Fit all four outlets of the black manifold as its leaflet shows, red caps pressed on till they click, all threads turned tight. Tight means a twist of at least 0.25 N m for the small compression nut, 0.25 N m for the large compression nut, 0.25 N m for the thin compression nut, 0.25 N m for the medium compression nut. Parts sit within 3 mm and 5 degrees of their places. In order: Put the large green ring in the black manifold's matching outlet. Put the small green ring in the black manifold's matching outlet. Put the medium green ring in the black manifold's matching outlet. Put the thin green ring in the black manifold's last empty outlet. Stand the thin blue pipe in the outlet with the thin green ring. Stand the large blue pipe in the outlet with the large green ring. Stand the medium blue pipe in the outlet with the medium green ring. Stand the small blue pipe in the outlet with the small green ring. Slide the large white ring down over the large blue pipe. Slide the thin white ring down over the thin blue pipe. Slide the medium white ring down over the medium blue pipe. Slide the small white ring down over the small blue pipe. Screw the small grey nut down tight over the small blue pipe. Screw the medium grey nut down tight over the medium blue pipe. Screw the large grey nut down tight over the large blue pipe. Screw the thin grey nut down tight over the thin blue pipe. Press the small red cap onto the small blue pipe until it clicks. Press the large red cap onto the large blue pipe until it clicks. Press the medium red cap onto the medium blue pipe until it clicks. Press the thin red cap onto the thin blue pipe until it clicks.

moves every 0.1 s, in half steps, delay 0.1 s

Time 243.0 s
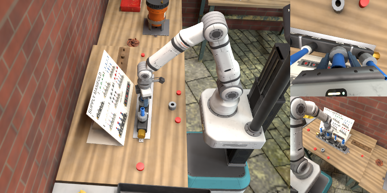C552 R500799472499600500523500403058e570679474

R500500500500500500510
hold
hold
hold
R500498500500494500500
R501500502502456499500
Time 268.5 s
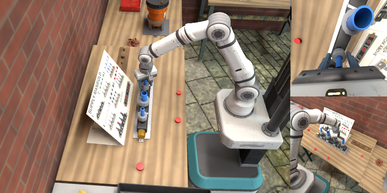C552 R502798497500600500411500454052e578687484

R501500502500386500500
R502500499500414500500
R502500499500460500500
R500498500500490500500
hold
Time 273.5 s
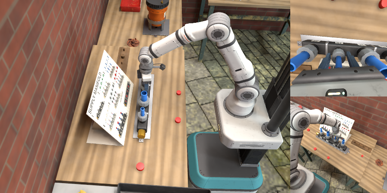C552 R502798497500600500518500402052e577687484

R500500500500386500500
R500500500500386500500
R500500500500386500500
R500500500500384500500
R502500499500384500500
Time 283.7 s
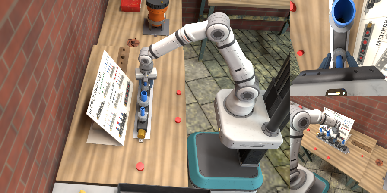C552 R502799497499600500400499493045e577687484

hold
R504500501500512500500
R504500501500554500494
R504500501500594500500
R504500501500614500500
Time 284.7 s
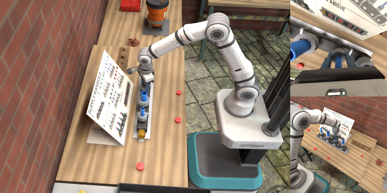C552 R501799497499600500468500595042e577687484

R506500500500620500500
R506500500498620501500
R506500500498620501500
R506500498498620499500
R506500498498620499500
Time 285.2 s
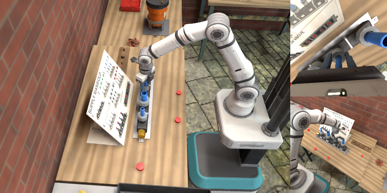C552 R501799497499600501568500573042e577687484

R506500498498616501500
R506500498498598501500
R504500499498580501500
R504500499498572501500
R504500499498570501500
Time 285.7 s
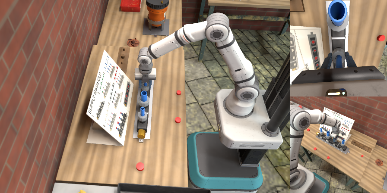C552 R502799497500600501600500494042e577687484

R504500499499570502500
R504500499499570502500
R502498501500490500500
R502498501500462500504
hold
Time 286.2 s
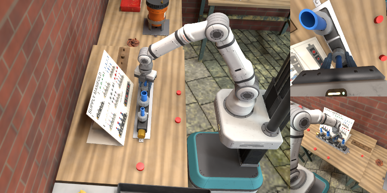C552 R502799497500600500594500467042e577687484

R501500498500498500504
hold
R501500498500500500500
R501500498500510500500
R501500498500522500500
R501500498500520500500
hold
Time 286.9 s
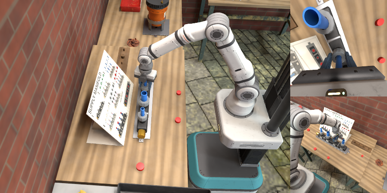C552 R502799497500600500593500463042e577688484

R502500499500506500500
hold
R502500499500504500510
hold
hold
hold
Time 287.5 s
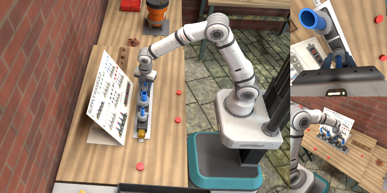C552 R502799497500600500592500460045e577688484

R500496500
R500486500
R500470500
R498450501500492500500
R500434500500482500500
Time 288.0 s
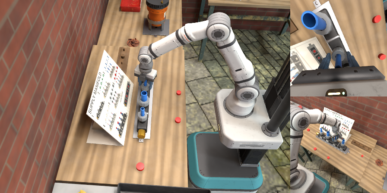C552 R502796497500600500591500459052e578687484

R500426500500476500500
R504424501500472500500
R530438505500470500500
R560458509500470500500
R584494511501470498500
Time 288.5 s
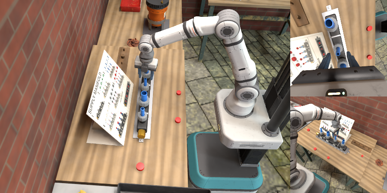C552 R504779497500600500598500480052e587681482

R590530512501470498500
R590552512499470498500
R590556512500470500500
R590558512500470500500
R585562511500470500500
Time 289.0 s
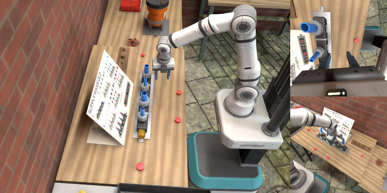C552 R527786500500600500600500507052e602676482

R584566511499470498500
R579568509499470498500
R562566509500470500500
R545562507502472499500
R526548504502474499500
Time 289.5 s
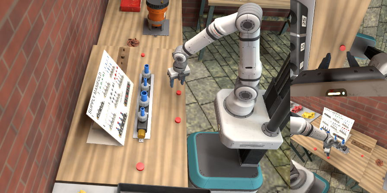C552 R547803503500600500594500535052e605675483

R513532501500478500500
R504516501500488500500
hold
hold
hold
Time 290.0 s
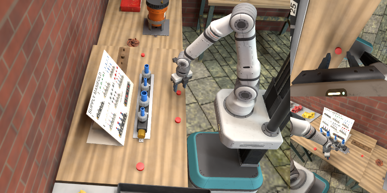C552 R551811504500600500587500548052e601676485

hold
R500522500500500500487
R499542498
R498548499
R500536500
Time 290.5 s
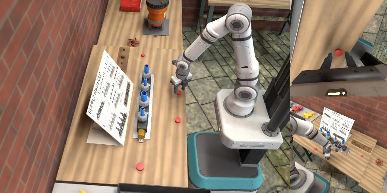C552 R551817504500600500588500548039e597678487

R502520499
R500506500
hold
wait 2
R500500500500500500477
hold
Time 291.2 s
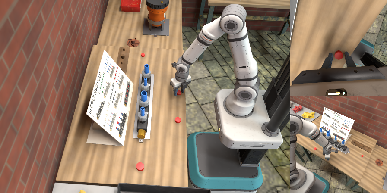C552 R551820504500600501588500548039e592680489

hold
hold
hold
hold
R498488499500494500500
R494468493500486500500
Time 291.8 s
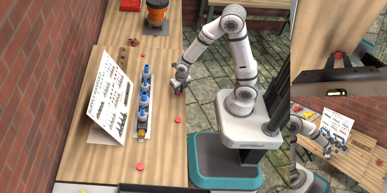C552 R551820504500600500588500548026e592680489

R480450480500480500500
R463440460500476500500
R447438446500472500500
R440440437500470500500
R438444436500470500500
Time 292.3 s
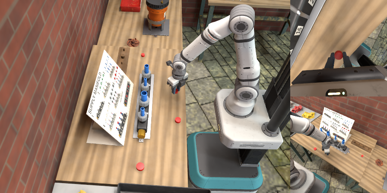C552 R543808496500600501577500564026e600677482

R437446434500472500500
R435448432498472501500
R435448432498472501500
R435448434498472501500
R437448434500470500500
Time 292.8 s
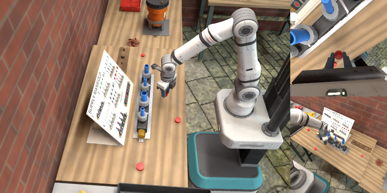C552 R527793478500600501558499582026e599676476

R437448434500470500500
R435448434500472500500
R435450432498472501500
R435454432498472501500
R435464434501472502500
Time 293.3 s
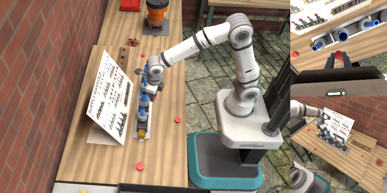C552 R510779461500600501534499594026e593679470

R443482440501470502500
R457502455498472501500
R477516477498476501500
R492518492500484500500
R499510498
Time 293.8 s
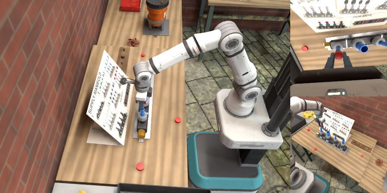C552 R498776447499600500509500600026e583684465

hold
hold
hold
hold
R504510499
R508518498
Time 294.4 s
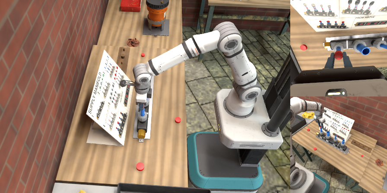C552 R497777447499600500506500600026e582684465

R508520498
R504516501
R501518502
R500520500
R500522500
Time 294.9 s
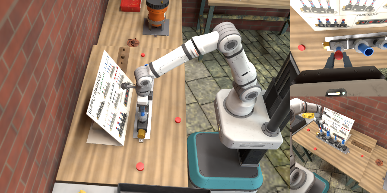C552 R499782447499600500506500600026e581685464

R500522500
R500528500
R500534500
hold
R502532499499500498500
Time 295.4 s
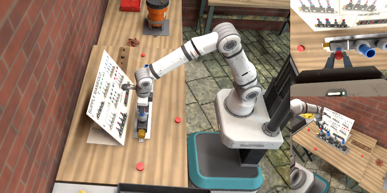C552 R498784447498600500506500600026e581685464

hold
hold
R500516500501500498525
R500508500
R500506500
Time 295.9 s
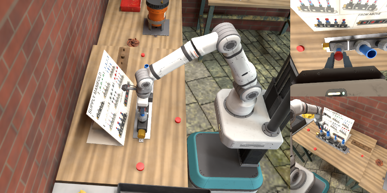C552 R499785447498600500506500600026e581685464

R500492500
R502474499
R498460494
R499464465499500498500
R497482431
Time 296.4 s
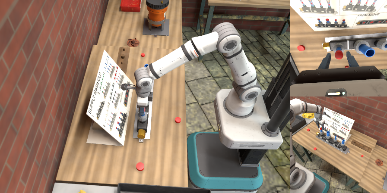C552 R498782446498600501506499600051e582685464

R495510408
R496528406
R496536406
R496540404
R496542404
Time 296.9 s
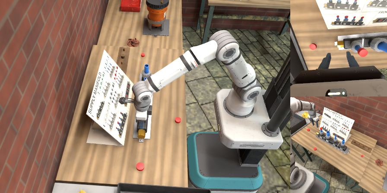C552 R498784425500600501506499600051e577689455

R497542408498500499500
R497546410
R498552412
R497562418500500500500
R498568430
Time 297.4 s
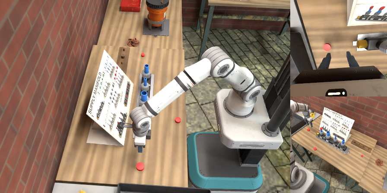C552 R497796400500600500506500600051e570699441

R499568449
R500562467
R502548483499500498500
R502534493
R501516498
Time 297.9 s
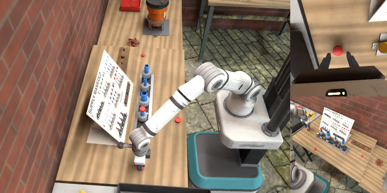C552 R497812388501600501506499600051e564709432

hold
hold
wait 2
R496512501
R494524502
R496528499
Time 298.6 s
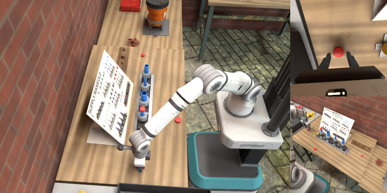C552 R496815388501600501506499600051e563711432

R500522500
hold
R500504500
hold
hold
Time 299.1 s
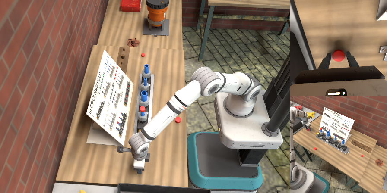C552 R496820388502600501506499600051e561713431

R500498500
hold
hold
hold
R500500500500500500477
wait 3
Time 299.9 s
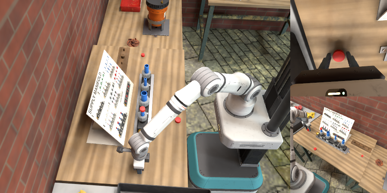C552 R496820388502600501506499600046e561713431

hold
hold
R501486502
R499464504
R490442517
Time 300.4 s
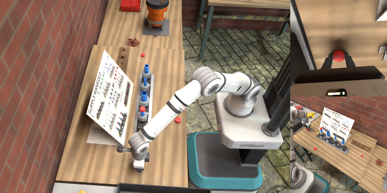C552 R496818388502600501506499600038e562713431

R477428539
R462430561
R454442578
R448456586500500500500
R447462590
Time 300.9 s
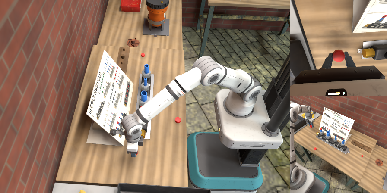C552 R487802402501600500506500600038e563707439

R454464594
R461462597
R474460600
R487460601
R505460600
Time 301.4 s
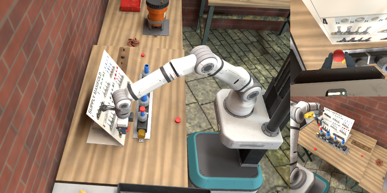C552 R477792427501600500506500600038e560704452

R520460600
R533460597
R546462591500500500500
R556462589
R560462588
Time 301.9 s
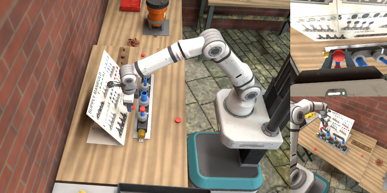C552 R485782453501600500506500600038e569693465

R556468582
R552478573
R541492555
R526506535
R510512516
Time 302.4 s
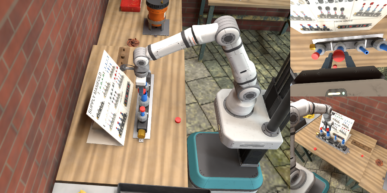C552 R498776471501600500506500600038e583683473

hold
hold
hold
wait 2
R506508498
R510518499
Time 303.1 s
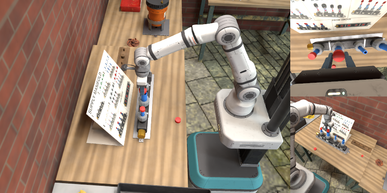C552 R498778472501600500506500600038e583683474

R510520499
R504516499
R500516500
R500520500
R500524500
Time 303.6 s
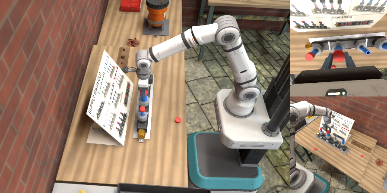C552 R500782472501600500506500600038e583683474

R502522499
R502530499
R500536500
hold
R500530500
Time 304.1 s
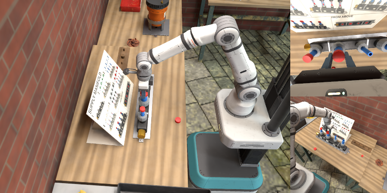C552 R500785472500600500506500600039e582684474

hold
hold
R501516502499500498510
R501506502
hold
R500498500
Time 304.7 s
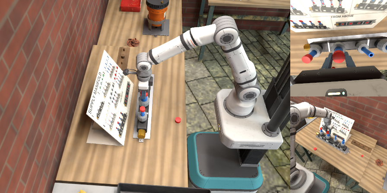C552 R500786472501600500506500600041e582684474

R500476500
R505460497
R534466487
R566486477
R585512470
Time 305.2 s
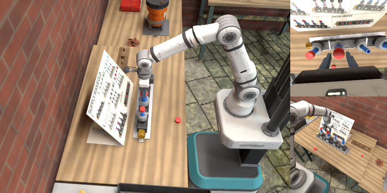C552 R502781471501600500506500600048e586682474

R591532468
R590544466
R591546468
R587550469
R583554470
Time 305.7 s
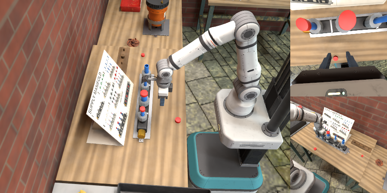C552 R526788463501600500506500600048e600676471

R575564472
R566570477500502500500
R549572483
R532568490
R517552494
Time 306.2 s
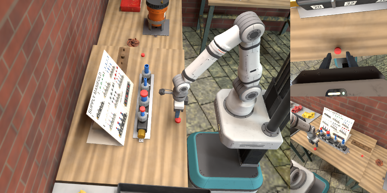C552 R544806457501600500507500600048e602676469

R508534498
R502516499
hold
hold
hold
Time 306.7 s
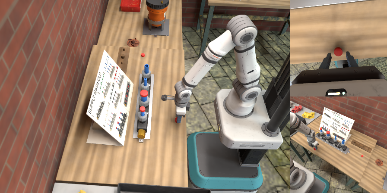C552 R546814456501600500507500600048e596678467

hold
R498516499
R496530499
R498534499
R500524500
R502514499
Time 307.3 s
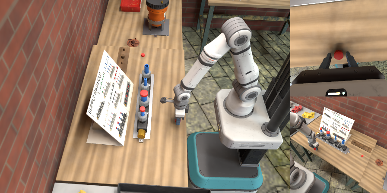C552 R546819456501600500507500600048e591680466

hold
hold
R500498500
hold
hold
hold
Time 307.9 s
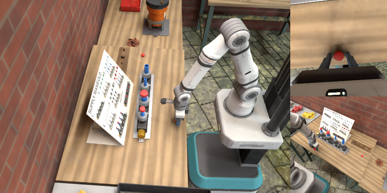C552 R546820456501600500507500600048e589681466

R500500500500500500474
hold
hold
hold
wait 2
R497488503
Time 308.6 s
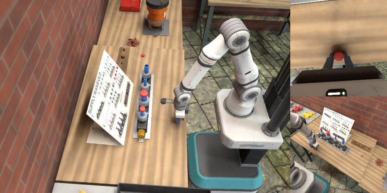C552 R546821455501600500507500600031e589681466

R494468508
R484450525
R469440547
R457438567
R451440575
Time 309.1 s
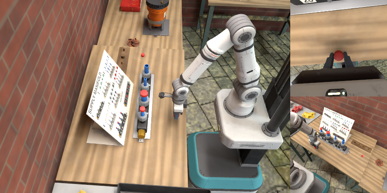C552 R542811461501600500507500600031e596678469

R448444578
R448448580
R448448580
R446448580
R446448578
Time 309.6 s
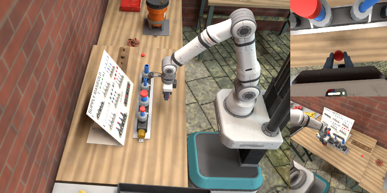C552 R529796481501600499507501600031e598677477

R446450580
R448448580
R448448580
R446450580
R446454580
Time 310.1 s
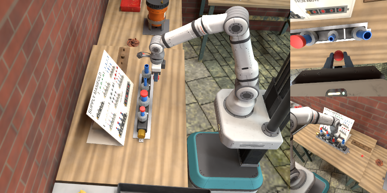C552 R515782502501600499507500600031e593679484

R450466577501498502500
R454482570
R464502553
R481516530
R492518510
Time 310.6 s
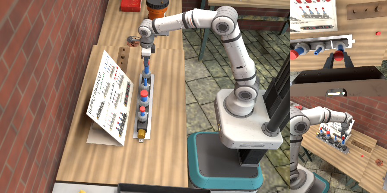C552 R502775521500600499506501600031e584684492

hold
hold
R502500499
hold
hold
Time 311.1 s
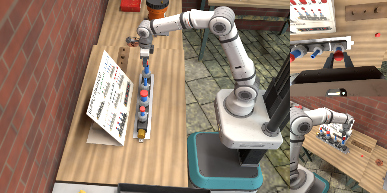C552 R501778522500600500506500600031e582685492

hold
R506508498
R512516499
R510516499
R506514500
R502516499
